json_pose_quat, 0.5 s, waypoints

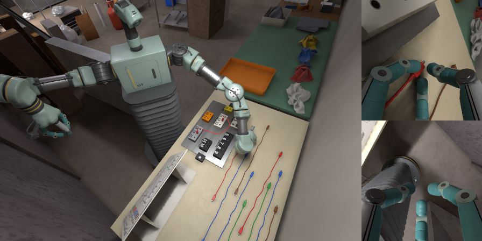R 364 -373 428, 0 1 -100, -65 -76 0, 23, tips 0 -20 147, 17 9 146, -17 9 146. L 417 542 18, -53 62 -58, -37 44 82, 17, tips 0 17 147, 17 -1 145, -15 -7 146. Base. Camera 857 47 947, -59 8 -80, 27 96 -10
{"right": {"position": [0.364, -0.373, 0.428], "rotation": [0.003, -0.939, 0.344, 0.002], "gripper": 0.023, "thumb": [0.000, -0.020, 0.147], "index": [0.017, 0.009, 0.146], "middle": [-0.017, 0.009, 0.146]}, "left": {"position": [0.417, 0.542, 0.018], "rotation": [0.160, 0.305, -0.834, -0.432], "gripper": 0.017, "thumb": [0.000, 0.017, 0.147], "index": [0.017, -0.001, 0.145], "middle": [-0.015, -0.007, 0.146]}, "base": [0.000, 0.000, 0.000]}

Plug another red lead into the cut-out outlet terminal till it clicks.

{"right": {"position": [0.365, -0.371, 0.428], "rotation": [0.002, -0.939, 0.344, 0.002], "index": [0.017, 0.010, 0.147], "middle": [-0.017, 0.010, 0.147]}, "left": {"position": [0.429, 0.532, 0.033], "rotation": [0.159, 0.303, -0.834, -0.432], "gripper": 0.022, "index": [0.015, -0.014, 0.148], "middle": [-0.016, -0.010, 0.146]}}
